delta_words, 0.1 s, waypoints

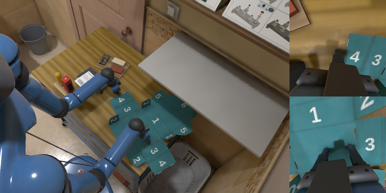R 77 1223 490, 24 96 16, 55 0 -84, 66. L -102 1226 787, 18 98 11, 53 0 -85, 0. Base. Camera 1241, 6 85 53, 100 -7 0

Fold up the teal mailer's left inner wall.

R down 12 near 1 tipleft 1 L right 13 down 3 near 18 tipaway 0 open 1 B500500500
